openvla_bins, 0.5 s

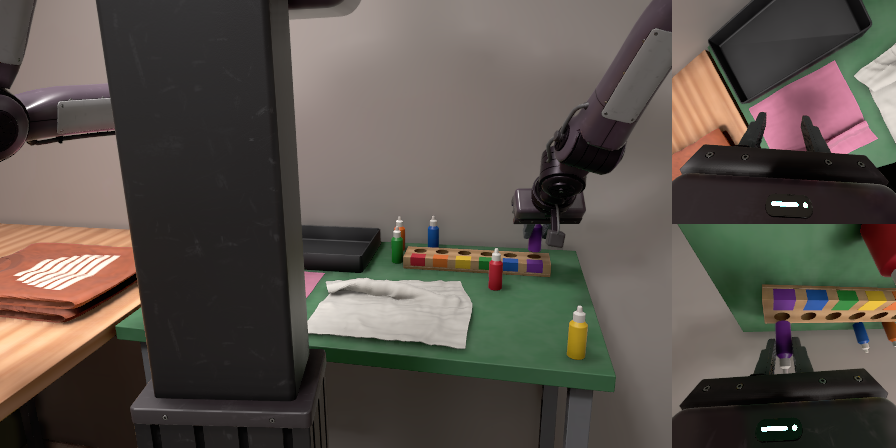R 373 14 1085, 10 46 88, -99 0 12, 22. L -170 -28 1067, 7 80 59, 64 41 -64, 50. Base. Camera 416, -4 -96 -29

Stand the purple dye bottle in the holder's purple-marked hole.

129 139 131 128 128 128 33 128 128 128 128 128 128 116 128 128 128
